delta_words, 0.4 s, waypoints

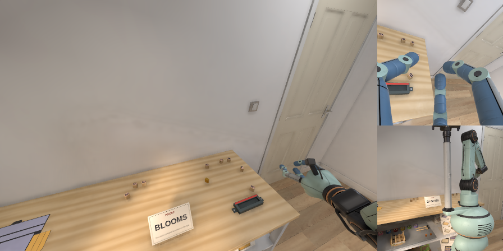R 411 385 392, 6 29 95, 100 -3 -6, 31, tips 0 -44 147, 12 7 147, -12 7 147. Base. Camera 1566, 0 46 89, 100 0 0

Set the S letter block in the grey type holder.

R up 1 near 2 tipaway 0 close 1t500500500i500500500m500500500 B555494545
